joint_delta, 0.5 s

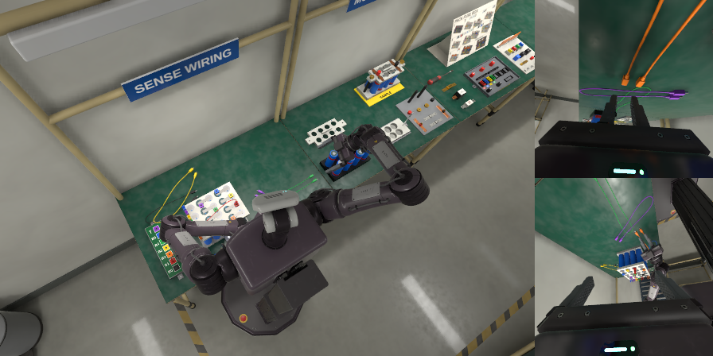R joints 32 147 -62 122 -19 68 46, 268 -420 368, 23 63 -74, -94 34 0, 110. L joints 59 11 -122 110 -1 -47 74, 240 -175 57, 26 -65 -72, 93 37 0, 24. Torso joints 752. Base. Camera -115 204 1560, 33 -27 -91, -53 -85 7

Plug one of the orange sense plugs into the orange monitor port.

L477484460448566521466500 B500500500
